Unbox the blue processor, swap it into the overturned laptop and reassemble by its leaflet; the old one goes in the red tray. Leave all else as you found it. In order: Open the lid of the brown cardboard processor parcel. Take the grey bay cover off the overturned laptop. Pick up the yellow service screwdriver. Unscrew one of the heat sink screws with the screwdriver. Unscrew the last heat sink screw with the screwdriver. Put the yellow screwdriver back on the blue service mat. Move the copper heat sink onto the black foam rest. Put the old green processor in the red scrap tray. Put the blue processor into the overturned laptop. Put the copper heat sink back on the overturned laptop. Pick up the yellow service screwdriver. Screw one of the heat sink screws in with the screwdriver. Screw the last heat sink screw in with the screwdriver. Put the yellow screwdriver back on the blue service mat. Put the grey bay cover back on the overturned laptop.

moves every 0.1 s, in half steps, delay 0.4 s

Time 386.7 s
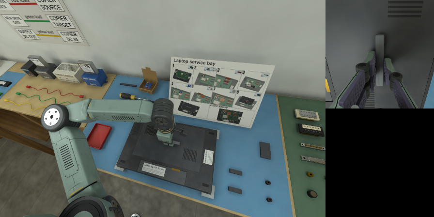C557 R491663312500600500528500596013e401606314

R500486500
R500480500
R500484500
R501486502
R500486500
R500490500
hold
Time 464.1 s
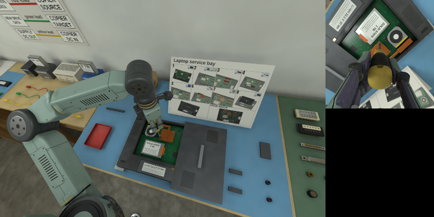C557 R480628317499600501438499578031e394590302

R503504501499384498500e497500499
R503504501499386498500e500502500
R503504501499388498500e500500500
R503504501502386499500e499498498
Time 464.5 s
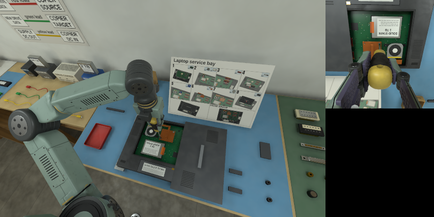C557 R480628317499600501400499506031e394590302

R503504501502394499500e500492494
R501504502500432500500
R501504502499472498500
hold
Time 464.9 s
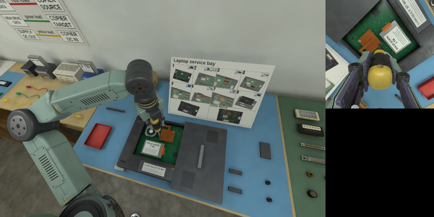C557 R481628317500600500429500429031e395589302

hold
R500488500
R501474502500502500500
R499472509500512500500
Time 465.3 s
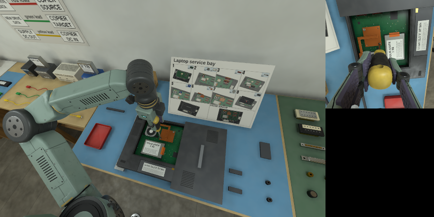C557 R481628317500600500463500407031e394588301

R498480518500526500500
R495492529500542500500
R493498541501556502500
R490500546501564502500e511548538
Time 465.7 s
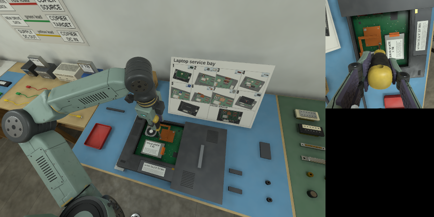C557 R481625318500600500461500408031e395587301

R492500549500570500500e512544534
R492500549500572500500e507516514
R492500549503572501500e506504506
R492500549503570501500e504498501
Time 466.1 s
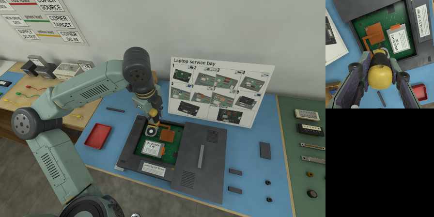C557 R480623325500600500432500427031e397594307

R492500549502572499500e506506506
R492500549502570499500e506504506
R492500549500572500500e508500506
R492500549501572502500e511504509
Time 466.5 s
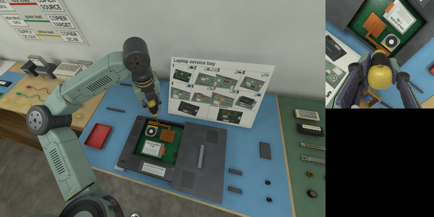C557 R478623335500600500404500471031e399597310

R491500548502570499500e510498505
R490500550502570499500e510500505
R490498550502572499500e514506510
R494500549501570502500e517496507
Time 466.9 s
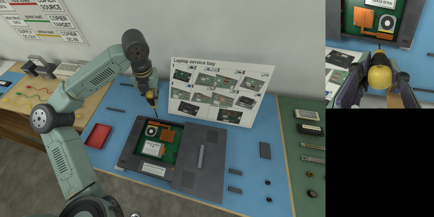C557 R476623346500600500403500524031e401598311

R492500549501572502500e520496508
R492498549502572499500e519506512
R492500549502572499500e520512514
R492500549502572499500e522494507
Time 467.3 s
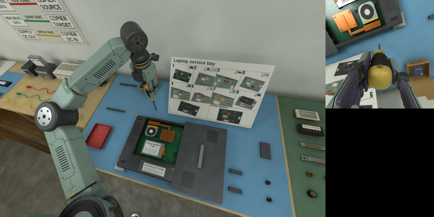C557 R474623357501600500428500569031e404598313

R493500547501570502500e525488504
R492502543503564501500
R492510539502556499500
R495530527500540500500
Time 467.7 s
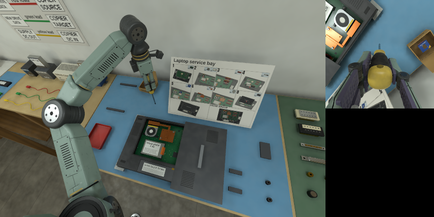C557 R472623368500600500474500596031e409598315

R496550518500524500500
R497554510502512499500
R495548504e480512498
R478528503500500500500e477494489
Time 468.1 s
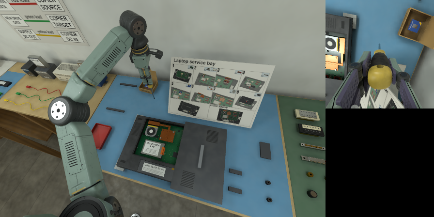C557 R470625377500600500518500598031e412600318

R459512510e474492486
R442508516
R432514517
R426522519
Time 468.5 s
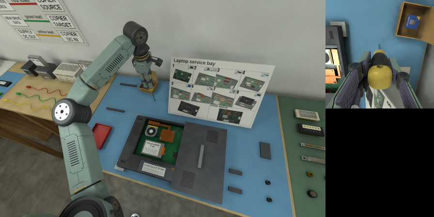C557 R469636379500600501526499597031e408603317

R426528519
R432534517
R434540518
R440544516
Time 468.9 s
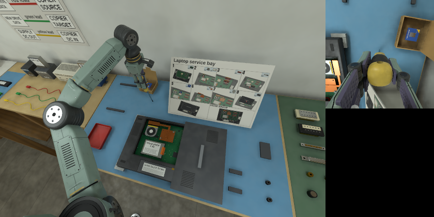C557 R457638382501600501526499597031e401604314

R444550515
R450554513
R458556512
R463560511
